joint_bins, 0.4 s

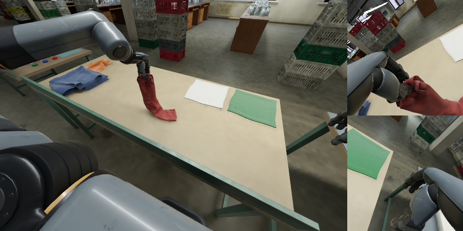R joints 108 108 -102 111 -98 62 -133, 529 -365 1000, 0 0 -100, 94 -33 0, 70, tips 17 4 123, 27 90 125, 6 90 124, -16 90 121. L joints 121 114 -112 117 -104 57 -135, 531 360 1035, 17 5 -98, -96 -23 -18, 0, tips 18 -39 123, 24 -56 125, 6 -55 125, -13 -48 121. Torso joints 561. Base. Head 24 48. Camera 122 32 1314, 61 27 -74, 41 -91 0

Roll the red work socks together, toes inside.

128 128 128 128 128 128 128 186 128 128 128 128 128 128 128 128 128 128 128 128 116 125 124 117 115 118 140 0 128 128 128 128 128 128 128 128 128 128 128 128 128 128 128 128 128 128
